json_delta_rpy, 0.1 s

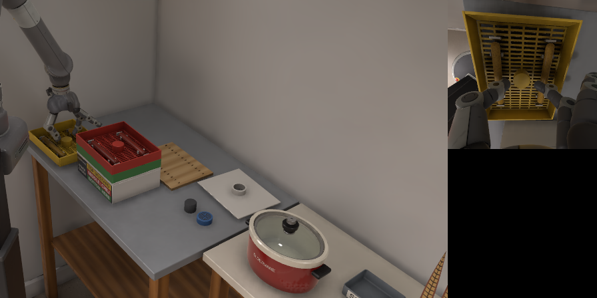R 521 -98 59, 4 -4 -100, 68 -73 5, 48, tips 0 -37 176, 30 122 160, 0 34 178, -30 123 159. Base. Camera -1216 -614 1085, 86 -4 -51, 1 -99 10

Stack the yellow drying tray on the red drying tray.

{"arm": {"position": {"x": 0.2, "y": -0.4, "z": -5.2}}}
